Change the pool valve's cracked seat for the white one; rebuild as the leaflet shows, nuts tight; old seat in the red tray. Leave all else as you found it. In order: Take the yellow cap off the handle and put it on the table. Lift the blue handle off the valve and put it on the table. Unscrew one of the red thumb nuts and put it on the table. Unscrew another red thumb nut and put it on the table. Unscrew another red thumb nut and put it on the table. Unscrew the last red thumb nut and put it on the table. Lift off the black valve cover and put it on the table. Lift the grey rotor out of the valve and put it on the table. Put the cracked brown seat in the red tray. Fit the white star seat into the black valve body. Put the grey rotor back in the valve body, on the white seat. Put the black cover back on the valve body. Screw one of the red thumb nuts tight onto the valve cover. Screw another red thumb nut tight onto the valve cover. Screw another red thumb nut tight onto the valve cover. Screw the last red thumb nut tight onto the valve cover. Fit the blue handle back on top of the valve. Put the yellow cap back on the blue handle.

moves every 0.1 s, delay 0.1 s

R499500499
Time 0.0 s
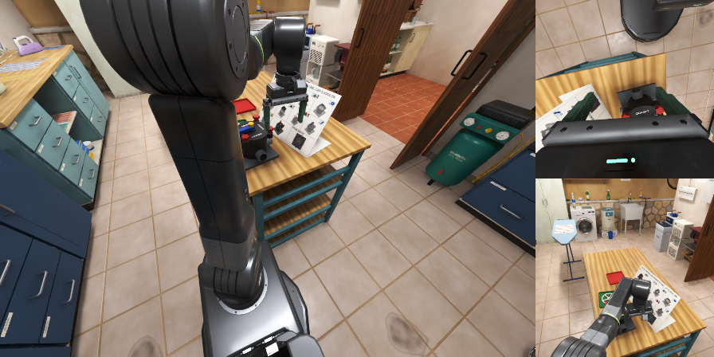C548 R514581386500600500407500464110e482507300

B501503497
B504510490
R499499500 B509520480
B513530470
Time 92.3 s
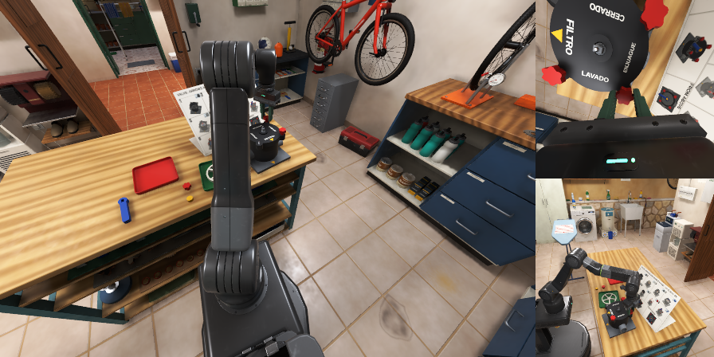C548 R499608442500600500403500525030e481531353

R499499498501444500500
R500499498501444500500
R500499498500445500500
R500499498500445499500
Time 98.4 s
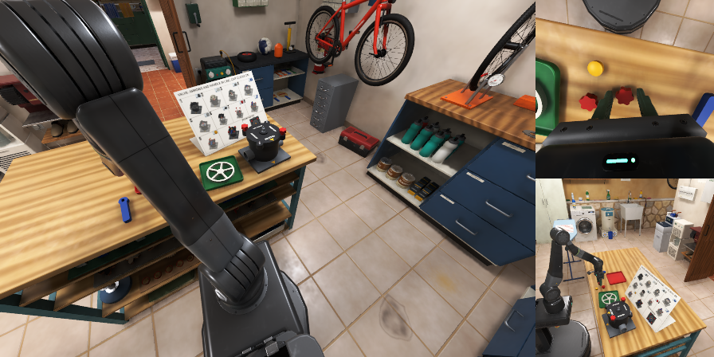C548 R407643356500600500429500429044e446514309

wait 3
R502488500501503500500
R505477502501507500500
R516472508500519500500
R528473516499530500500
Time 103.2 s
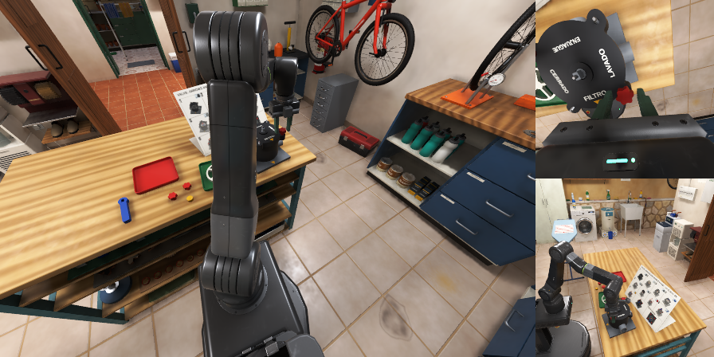C548 R516610418499600500594500533044e487519335

hold
R500498499500500500460
R500499499500500500460
R500499499500500500460
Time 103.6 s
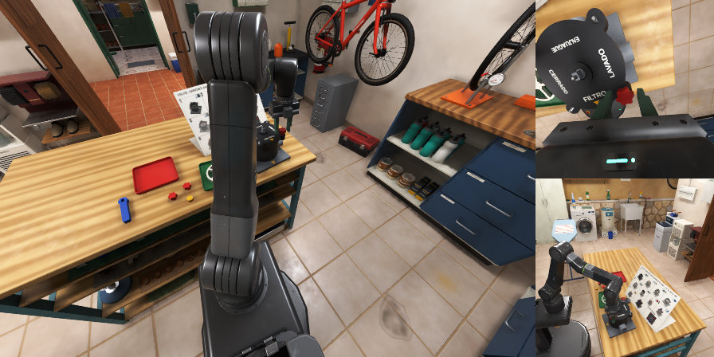C548 R516610418499600500594501533044e487519336

hold
hold
R499499499500500499470
hold
hold
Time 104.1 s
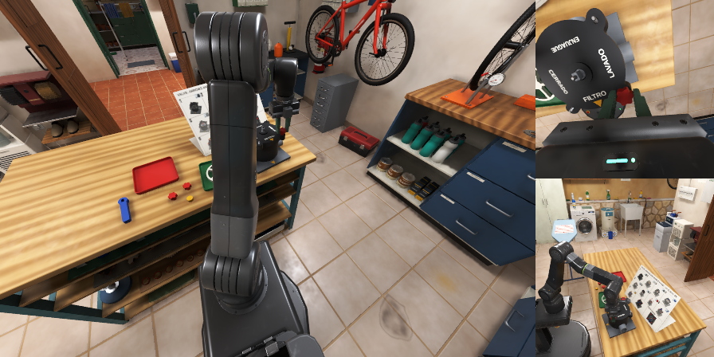C548 R516609418500600500594500533030e487519336

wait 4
R499499499501475500500
R499499499501451500500
R499499499501443500500
R499499499501443500500
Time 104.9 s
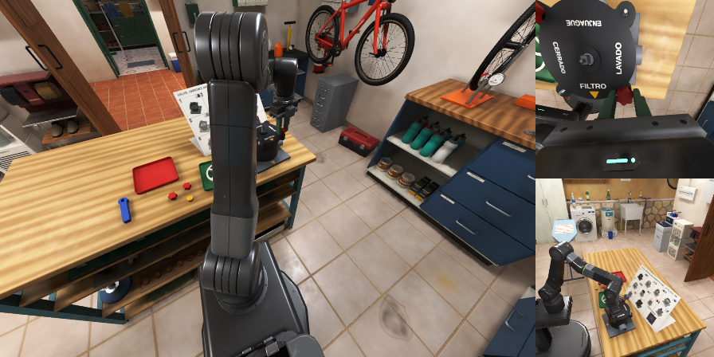C548 R516609418500600500561500579030e487519336

R499499499501442500500
R500499499501442500500
R500499499501442500500
R499499499501442500500
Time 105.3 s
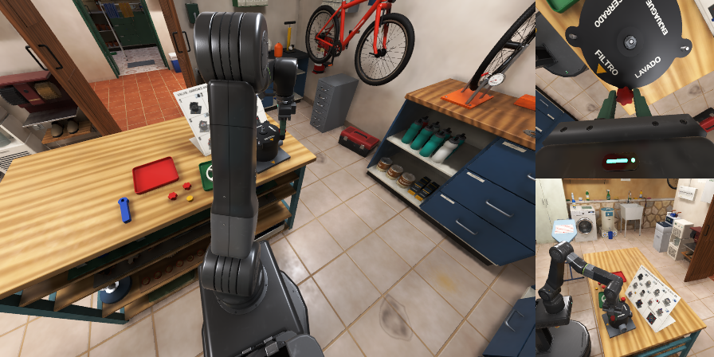C548 R516609418500600499478501598030e487519336

R499499499501442500500
R499499499501442500500
R499499499501443500500
R499499499501443501500
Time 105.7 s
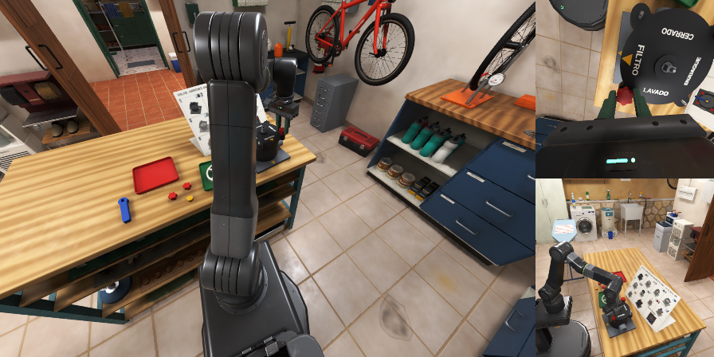C548 R516609418501600500411501547030e487519336

R499499499501442501500
R499499499500442501500
R499499499500442501500
R499499499500442501500
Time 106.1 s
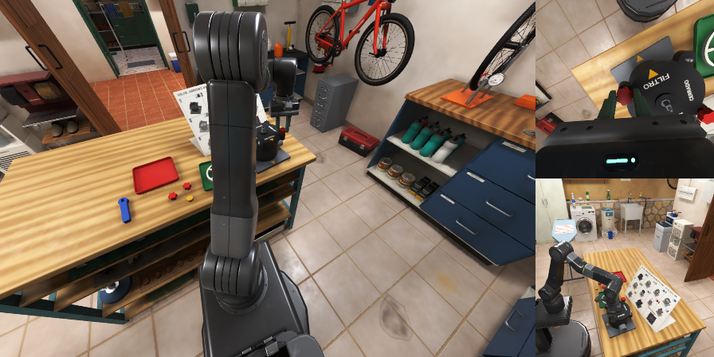C548 R516609418501600500408501462030e487519335

R499499499500442501500
R499499499500442501500
R499499499500442501500
R499499499500442500500
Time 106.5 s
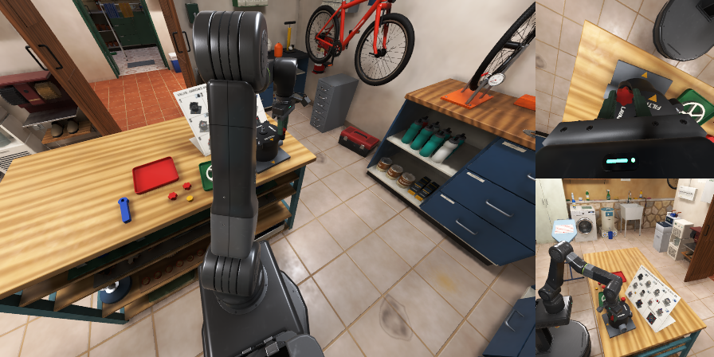C548 R516609418500600501470501405030e487519335

R499499499499443500500
R499499499499443500500
R499499499500442500500
R499499499500446500512
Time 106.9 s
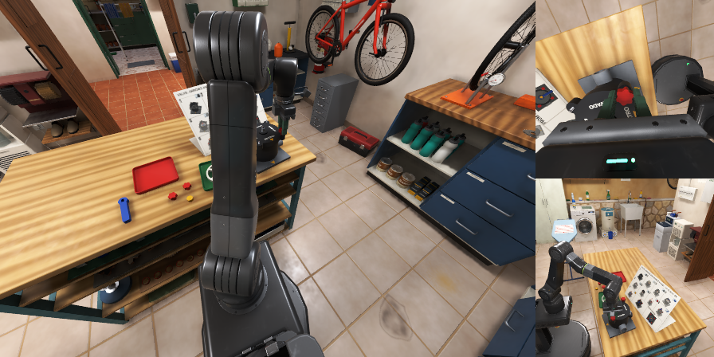C548 R516609418500600501553501415030e487519335

R499499499500466500500
hold
hold
hold
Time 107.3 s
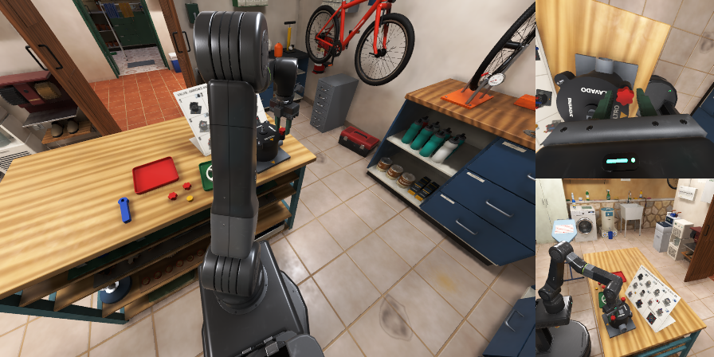C548 R516609418499600500576501435042e487519335

R500499498500500499500
hold
R499499499500500500500
R499499499
R499499499500504500500
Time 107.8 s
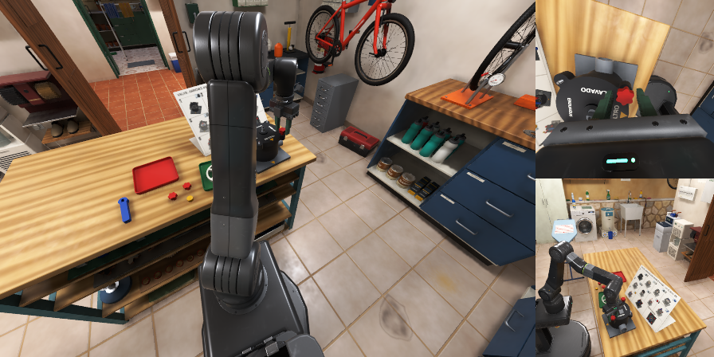C548 R516609418500600500576500435042e487519335

R500499498500524500500
R500499498500546500500
R499499499500556500500
R499499499500557500500
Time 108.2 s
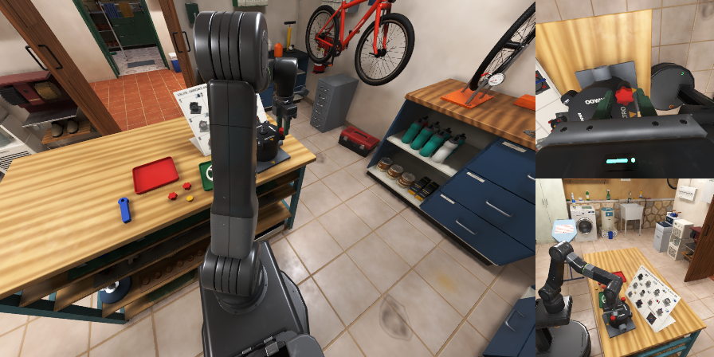C548 R516609418500600500529500404042e487519335

R500499499500558500500
R500499499500558500500
R499499499500558500500
R499499498500558500500
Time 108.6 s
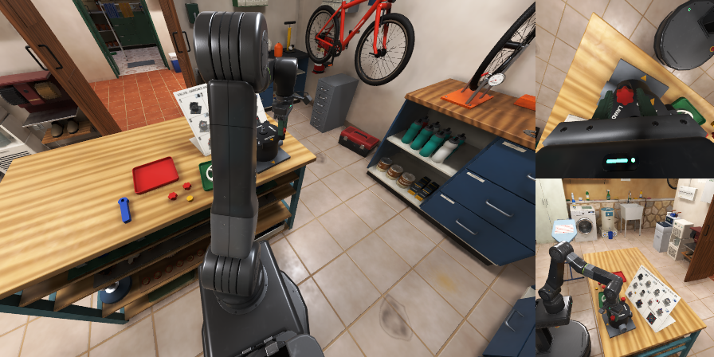C548 R516609418500600500436500423042e487519335

R499499498500557500500
R500499499500557500500
R500499499500558500500
R500500499500558500500
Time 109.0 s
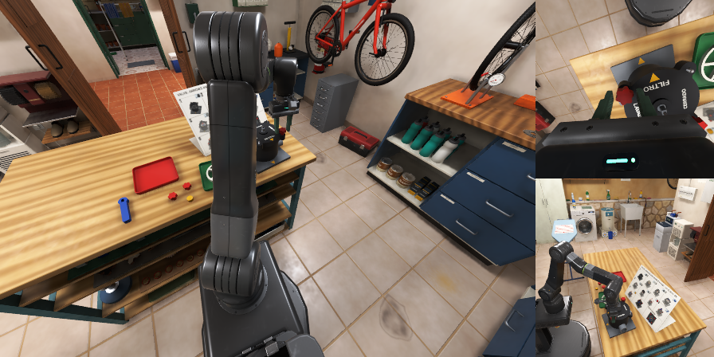C548 R516609418500600500401500488042e487519335

R499499498500558500500
R499499499500558500500
R499499499500557500500
R499499499500557500500
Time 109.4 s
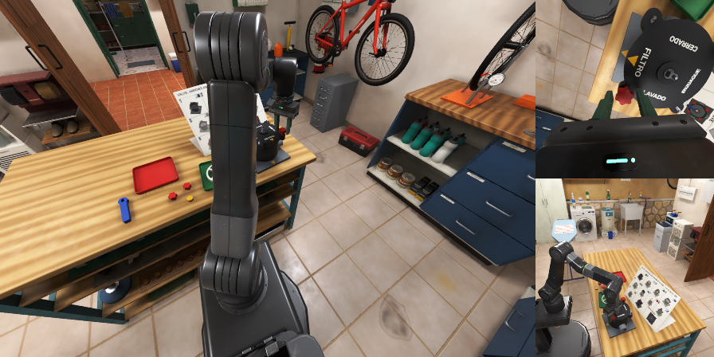C548 R516609418500600500427500568042e487519336

R500499498501558500500
R500499498501558500500
R499499499500558500500
R499499499500558500500
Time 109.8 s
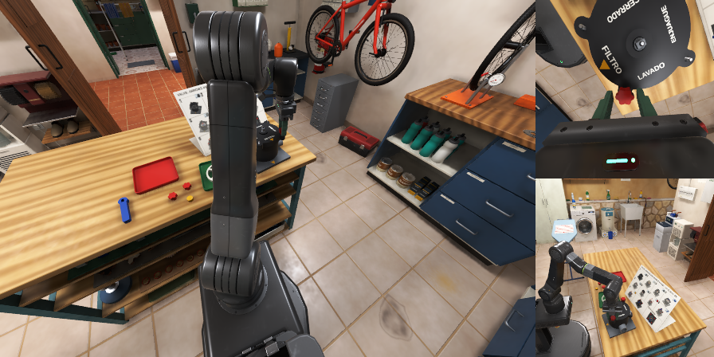C548 R516609418500600500506500600042e487519336

R500499499500558500500
R500499498500557500500
R499499499500557500500
R499499499501554500460
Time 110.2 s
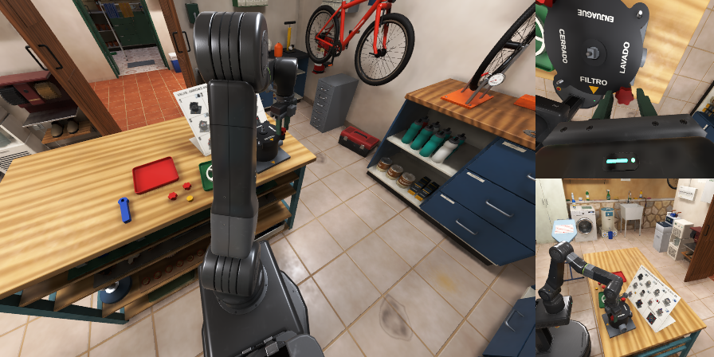C548 R516609418500600500586500552042e487519336

R499499499501534500460
R500499498500512500460
R499499498500502500469
hold
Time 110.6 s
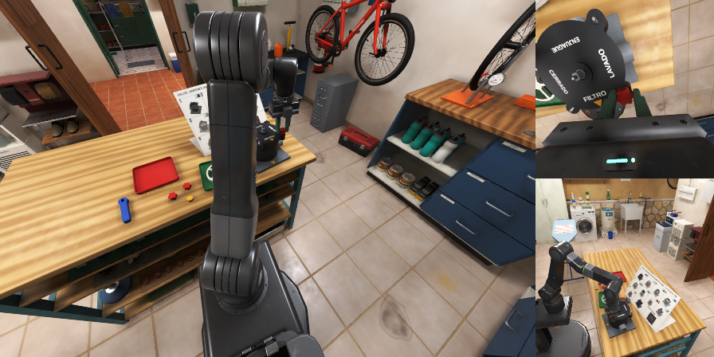C548 R516609418500600500594500533030e487519335

hold
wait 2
R499499498500475500500
R499499498500451500500
R500499498500443500500
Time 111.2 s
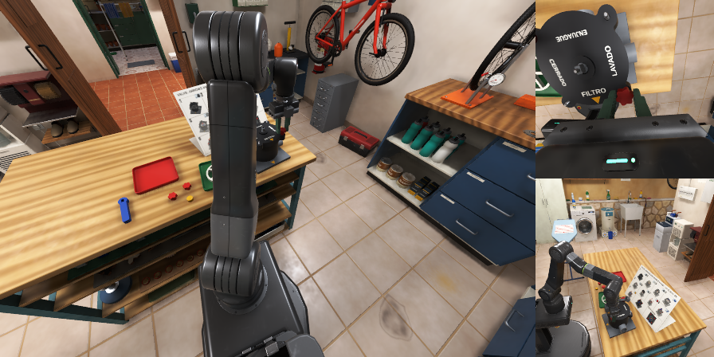C548 R516609418500600500577500564030e487519335

R500499499500442500500
R500499499500442500500
R500499499500442500500
R500499499500442500500
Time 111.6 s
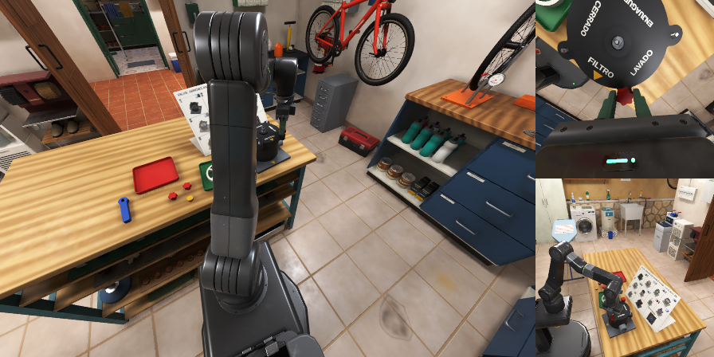C548 R516609418500600500489500599030e487519335

R500499499500442500500
R500499499500443500500
R500499499501443500500
R500499499501442500500
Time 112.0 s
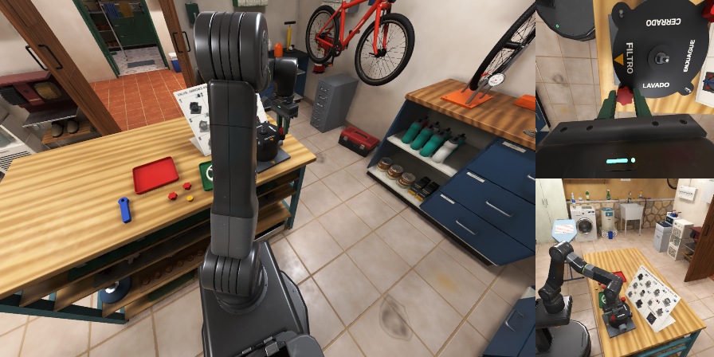C548 R516609418500600500417500556030e487519335

R499499499501442500500
R499499499501442500500
R499499499501442500500
R499499499501442500500
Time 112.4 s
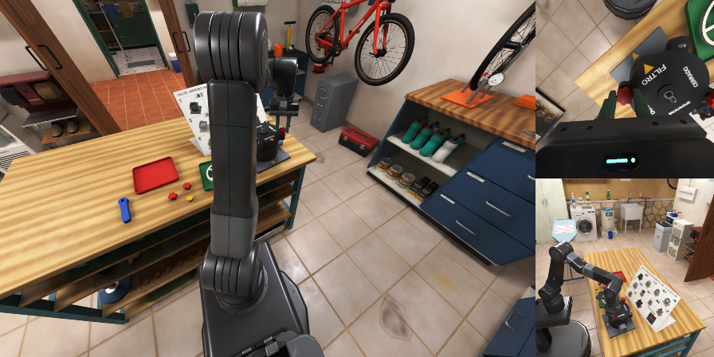C548 R516609418500600500401500483030e487519335

R499499499501442500500
R499499499501442500500
R499499499501442500500
R499499499501442500500
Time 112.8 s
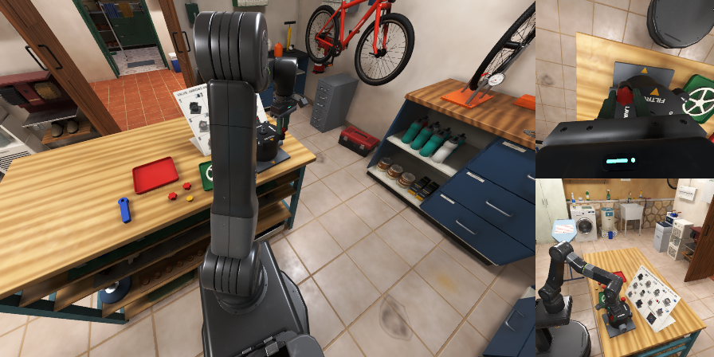C548 R516609418500600500450500413030e487519335

R499499499501442500500
R499499499501442500500
R499499499501443500500
R499499499501443501500
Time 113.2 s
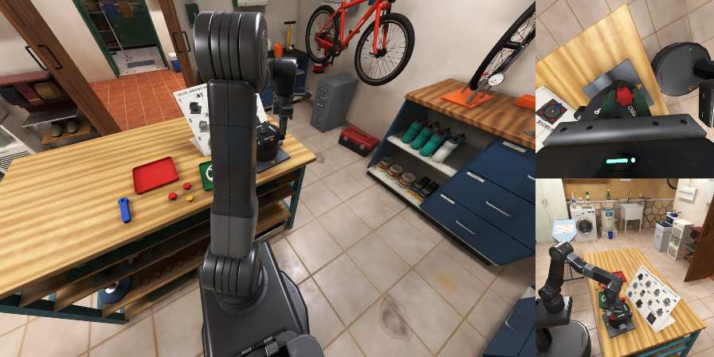C548 R516609418500600500534500406030e487519335

R499499499500446501512
R499499499500466500500
R499499499501488500500
hold
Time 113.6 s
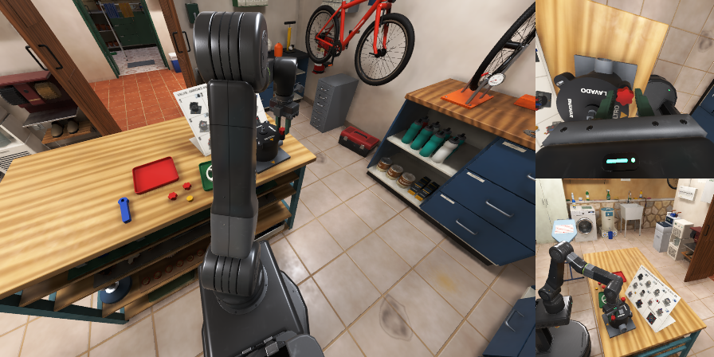C548 R516609418500600500576500435042e487519335

hold
hold
R499499498500524501500
R499499498500548501500
R500499499500557500500
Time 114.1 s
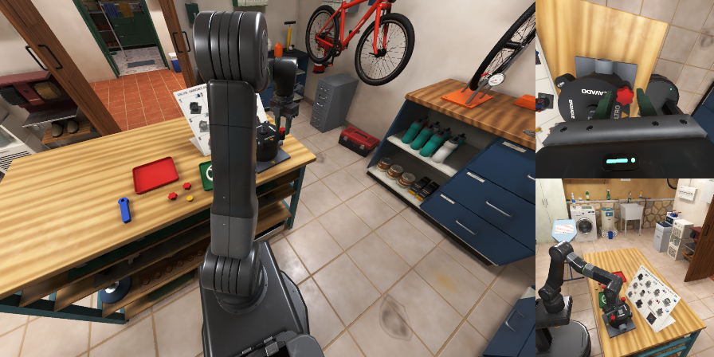C548 R516609418499600500558501419042e487519335

R500499499500558500500
R499499499500558500500
R499499498500558500500
R499499499500558500500
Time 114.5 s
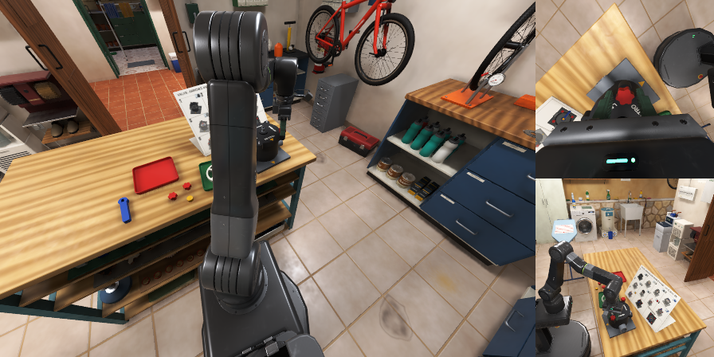C548 R516609418500600500475500403042e487519335

R500499499500558500500
R500499499500557500500
R499499498500557500500
R499499498500558501500
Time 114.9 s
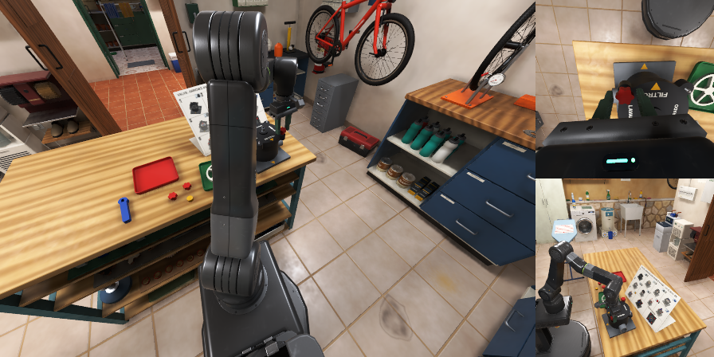C548 R516609418500600500410500457042e487519335

R500499499500558501500
R500499499500558500500
R499499499500558500500
R499499499500558500500
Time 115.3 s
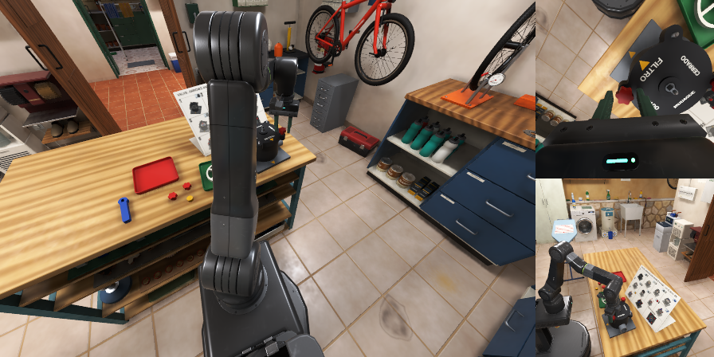C548 R516609418500600500409500542042e487519335

R500499499500558500500
R499499498500557500500
R499499498500557500500
R499499499500558500500
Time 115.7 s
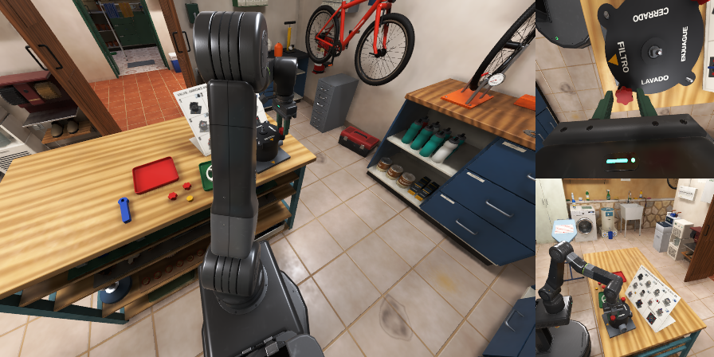C548 R516609418500600500473500596042e487519335

R500499499500558500500
R500499499501558500500
R500499499501558500500
R499499498500557500500
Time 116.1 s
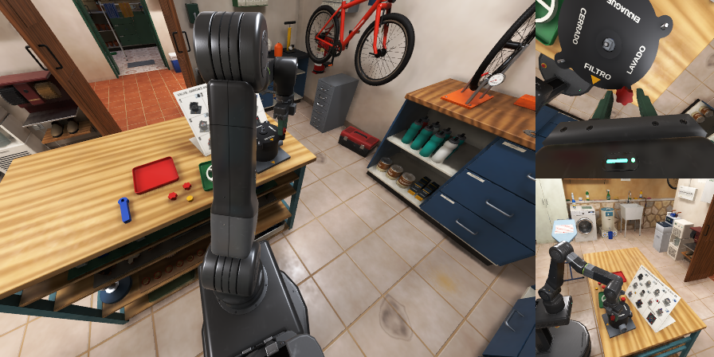C548 R516609418500600500557500582042e487519335

R499500498500553500460
R499500499500534500460
R500499499500512500460
hold
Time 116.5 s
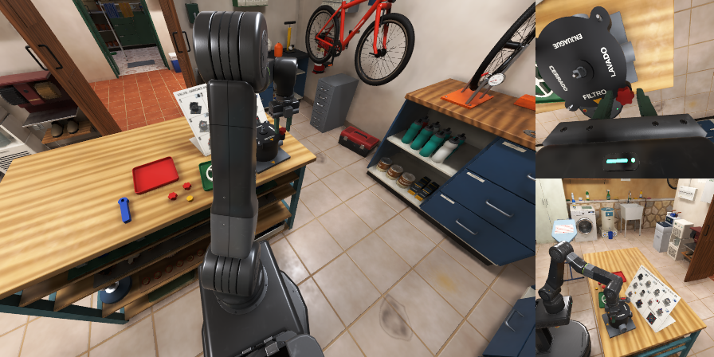C548 R516609418500600500594500534042e487519336

hold
R499499499501500500490
R499499499501500500490
R499499499500500500490
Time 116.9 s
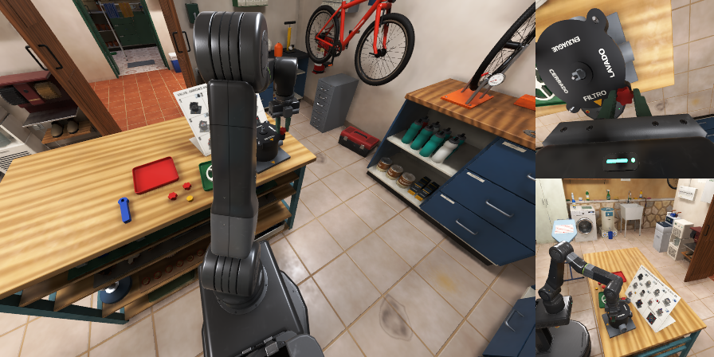C548 R516609418500600500594500533030e487519335

hold
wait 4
R499499499500476500500
R499499499500451500500
R499499499500443500500
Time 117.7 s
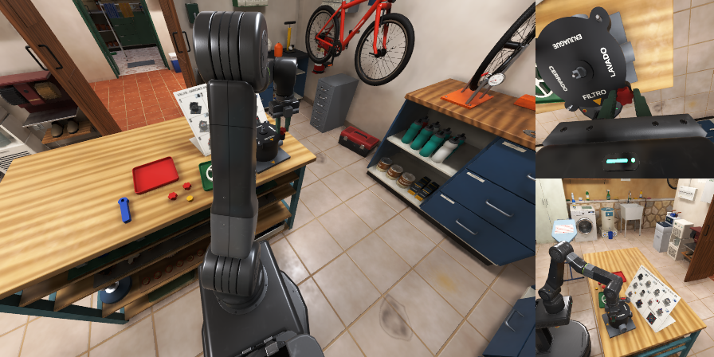C548 R516609418500600500583500556030e487519335

R499499499500443500500
R499499499500442500500
R499499499500442500500
R499499499500442500500
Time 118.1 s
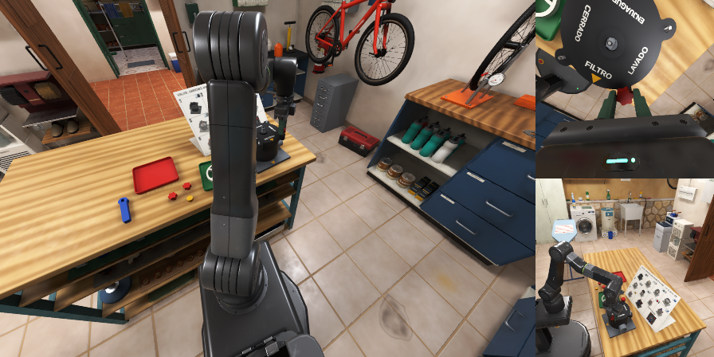C548 R516609418500600500500500600030e487519335

R499499499500442500500
R499499499500442500500
R499499499500443500500
R499499499500443500500
